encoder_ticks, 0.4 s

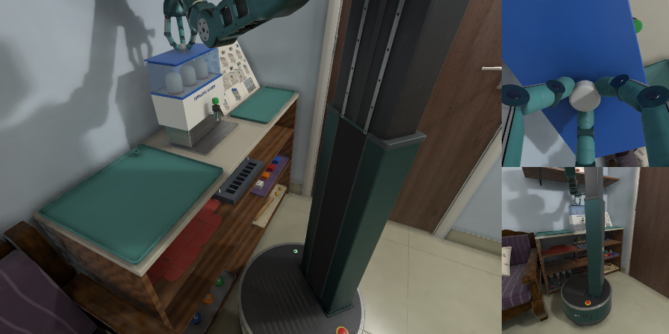R joints 70 60 70 -17 -92 -159, 257 -575 1144, 0 0 -100, 13 99 0, 25, tips 0 -21 152, 17 10 152, -19 11 152. Torso joints 745. Base. Camera 363 467 1362, -25 -75 -61, -94 33 -2
2841,2725,2841,1849,999,240,25,0,-21,152,17,10,152,-19,11,152,745,0,0,2048

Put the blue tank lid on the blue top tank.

2841,2719,2842,1849,1004,242,10,0,-6,145,-2,-1,141,2,-1,141,745,0,0,2048
